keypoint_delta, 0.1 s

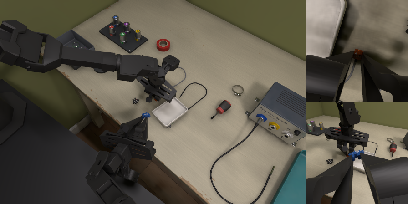R -25 523 251, 43 31 85, 88 -32 -34, 12. L 19 651 413, 10 99 13, -77 -1 64, 12. Camera 664, 0 86 51, 100 0 0

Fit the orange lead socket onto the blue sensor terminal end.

R499492508507491499490498506 L498486502502501488486501502
